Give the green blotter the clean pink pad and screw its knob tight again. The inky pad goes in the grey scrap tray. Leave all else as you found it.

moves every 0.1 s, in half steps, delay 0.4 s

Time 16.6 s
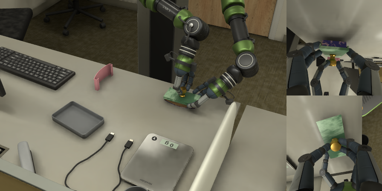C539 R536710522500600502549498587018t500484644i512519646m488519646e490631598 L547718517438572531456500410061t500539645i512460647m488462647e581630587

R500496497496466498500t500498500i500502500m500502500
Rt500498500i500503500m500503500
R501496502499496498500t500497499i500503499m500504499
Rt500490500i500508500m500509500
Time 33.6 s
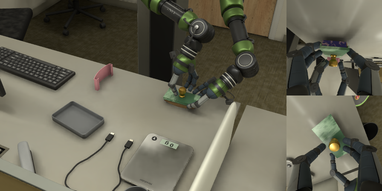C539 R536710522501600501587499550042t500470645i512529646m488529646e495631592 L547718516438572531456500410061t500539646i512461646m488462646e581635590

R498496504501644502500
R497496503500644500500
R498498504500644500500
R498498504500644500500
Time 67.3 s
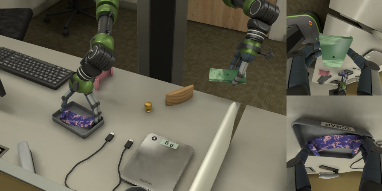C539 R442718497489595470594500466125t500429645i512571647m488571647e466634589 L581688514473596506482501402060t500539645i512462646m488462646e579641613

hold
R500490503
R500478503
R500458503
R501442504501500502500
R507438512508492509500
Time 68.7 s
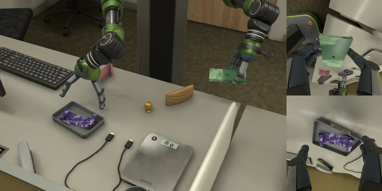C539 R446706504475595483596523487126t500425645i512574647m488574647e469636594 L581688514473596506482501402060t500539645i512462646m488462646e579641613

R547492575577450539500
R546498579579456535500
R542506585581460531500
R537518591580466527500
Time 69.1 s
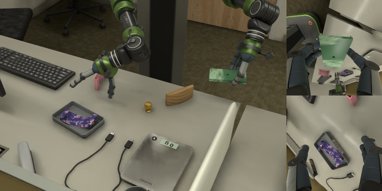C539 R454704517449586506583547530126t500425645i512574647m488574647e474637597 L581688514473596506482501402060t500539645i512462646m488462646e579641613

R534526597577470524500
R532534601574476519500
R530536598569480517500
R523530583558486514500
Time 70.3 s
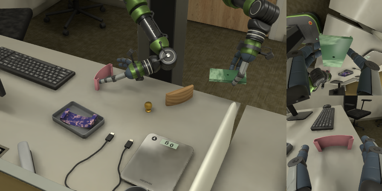C539 R468710552415534540543500590126t500425645i512574647m488574647e484636600 L581688514473596506482501402060t500539645i512462646m488462646e580641612

R474522509
R471526509
R469524510
R474520509
R479516510
R484512508
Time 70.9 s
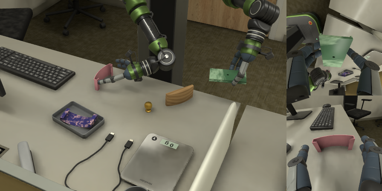C539 R466712553415534541543500590126t500425645i512574647m488574647e484636600 L581688514473596506482501402060t500539645i512462646m488462646e580641613

Lt500481497i500514498m500514498
hold
hold
Rt500505500i500496500m500496500
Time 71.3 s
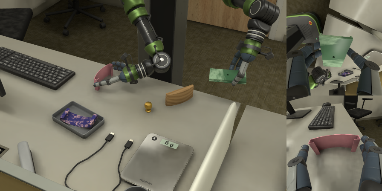C539 R461716554415535541543500590126t500425645i512574647m488574647e483636599 L581688514473596506482501402060t500539645i512462646m488462646e580641613

Ri500495500m500495500
Rt500505500i500495500
Rt500501500i500496500m500496500
Rt500504502i500498501m500499501 Lt500482497m500514498
Rt500509503i500495502m500495502
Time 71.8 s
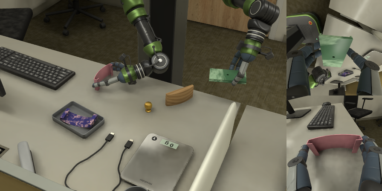C539 R460717554415535540543500590126t500426645i512573647m488573647e483636599 L581688514473596506482501402060t500539645i512462646m488462646e580641613

Rt500515504i500491503m500492503
Rt500513503i500489503m500490503
Ri500489503m500490503
Rm500490502
hold
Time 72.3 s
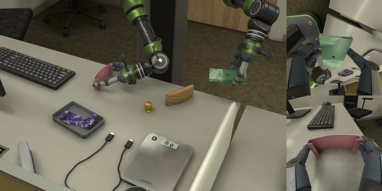C539 R460717554415535540543500590121t500431646i512569647m488569647e483636599 L581688514473596506482501402060t500539645i512462646m488462646e580641613

hold
R498490501
R501480502
R514462498502492499500
R533446493500480497500
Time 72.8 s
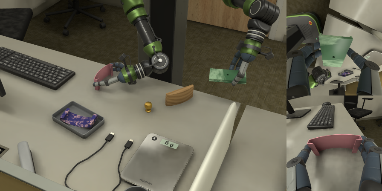C539 R460717554415535540543500590119t500432646i512568647m488568647e483636599 L581688514473596506482501402060t500539645i512462646m488462646e580641613

R564432483500462497500
R592428475499444496500
R606436474499426493500
R607448475499410490500
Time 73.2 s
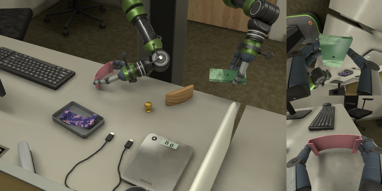C539 R461713554415535539542500591119t500432646i512568647m488568647e481637602 L581688514473596506482501402060t500539645i512462646m488462646e580641613

R600462482500398494500
R592472483499388498500
R585480483500384500500
R580488483503384497500
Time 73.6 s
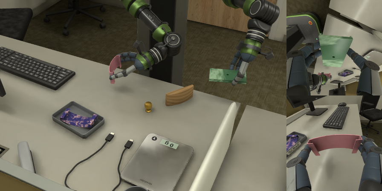C539 R476703549408538510511499599119t500432646i512568647m488568647e476640614 L581688514473596506482501402060t500539645i512462646m488462646e580641613

R574494480502382496500
R567498480500386494500
R555500485494404492500
R544500490487428490500
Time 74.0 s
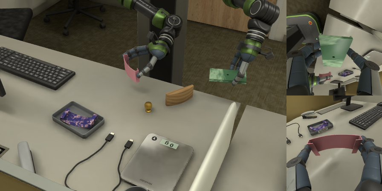C539 R491698545420540456451500587119t500432646i512568647m488568647e463641627 L581688514473596506482501402060t500539645i512462646m488462646e580641612

R535502492483446486500
R525506495481468471500
R519508497483490452500
R513506500483508430500
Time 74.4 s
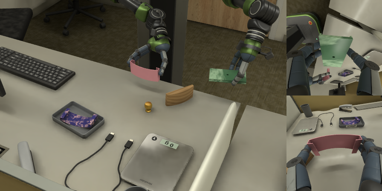C539 R504697540463540416409504541119t500432646i512568647m488568647e445638640 L581688514473596506482501402060t500539645i512462646m488462646e580641612

R513502497484520412500
R513500497482526398500
R512498498483532389500
R512500498486534387500
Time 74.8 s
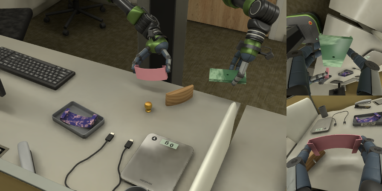C539 R507698539481537409409528530119t500432646i512568647m488568647e445637642 L581688514473596506482501402060t500539645i512462646m488462646e580641612

R509500498487536385500
R507500496490536386500
R507500496492538384500
R509498498493538386500
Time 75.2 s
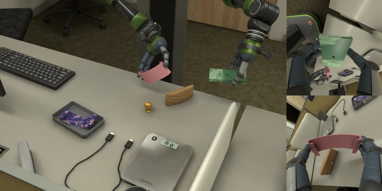C539 R509698538488537408439570537119t500432646i512568647m488568647e449639638 L581688514473596506482501402060t500539645i512462646m488462646e580641612

R509500498496538386500
R509500498497538388500
R507500496499538386500
R507498496501538387500
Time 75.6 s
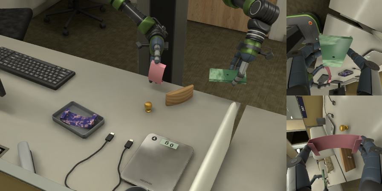C539 R511698537494539408502592538119t500432646i512568647m488568647e455640631 L581688514473596506482501402060t500539645i512462646m488462646e580641612

R507498496503538385500
R507498496504538387500
R506500498506540386500
R507500499507540387500
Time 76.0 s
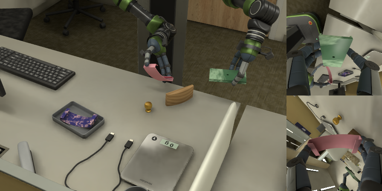C539 R513699536501539408571565528119t500432646i512568647m488568647e461641627 L581688514473596506482501402060t500539645i512462646m488462646e580641612

R509500498510538387500
R509500498510538387500t500510503i500489503m500489503
R507500496513538388500
R506500498514538386500
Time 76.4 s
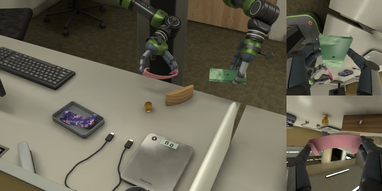C539 R514699536506539408599507510119t500432646i512568647m488568647e461641628 L581688514473596506482501402060t500539645i512462646m488462646e580641612

R509500498514536386500
R507500499517536387500t500512502i500491502m500492502
R509498498518536388500
R506498498520536387500
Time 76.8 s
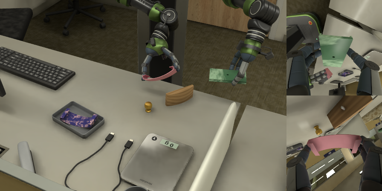C539 R516699535512539409583446488119t500431646i512567648m488567648e457641631 L581688514473596506482501402060t500539645i512462646m488462646e580641612

R507498496521536388500
R509500498523536387500
R509500498526536387500
R509500498526536387500
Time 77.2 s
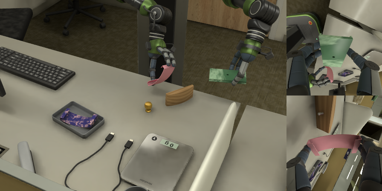C539 R517699534517539409539413470119t500432646i512567647m488567648e454640636 L581688514473596506482501402060t500539645i512462646m488462646e580641612

R507500496527534392500
R506498498525532396500
R507498496526532397500
R507498496527532399500
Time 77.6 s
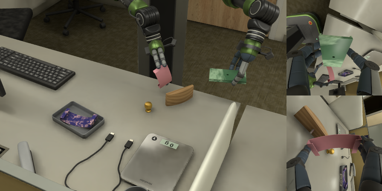C539 R519700534523538411465417456119t500432646i512568647m488567648e453638644 L581688514473596506482501402060t500539645i512462646m488462646e580641612

R512500493528526406500
R521500488527520417500
R539500481520506439500
R556500474513492463500
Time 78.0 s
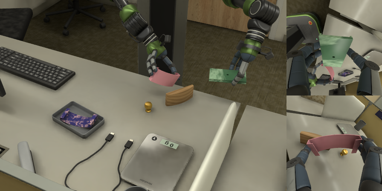C539 R520700533528537411424452456119t500432646i512568647m488567648e455638646 L581688514473596506482501402060t500539645i512462646m488462646e580641612

R561500473504482483500
R553502476502480493500
R534502487
R516500494
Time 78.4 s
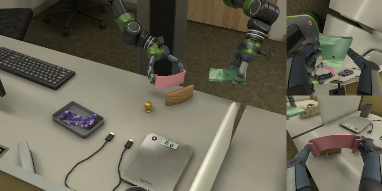C539 R524700531535536413408496461119t500432646i512568647m488567648e458639644 L581688514473596506482501402060t500539645i512462646m488462646e580641612

R506498500
R501498502500498500500
hold
hold
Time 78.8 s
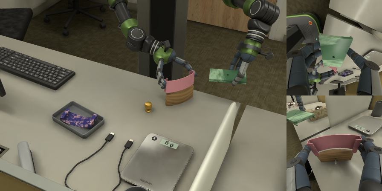C539 R533701527545535418412501453119t500432646i512568647m488567648e462641635 L581688514473596506482501402060t500539645i512462646m488462646e580641612

R498500501
hold
R500502503
R500506503497502500500
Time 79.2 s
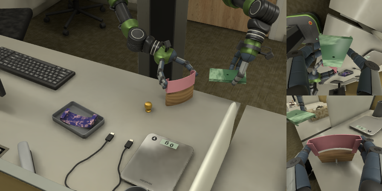C539 R533700527545535418412501452119t500432646i512568647m488567648e462641634 L581688514473596506482501402060t500539645i512462646m488462646e580641612

R500510503
R498512501497502500500
R498514501
R498514501
R500514503
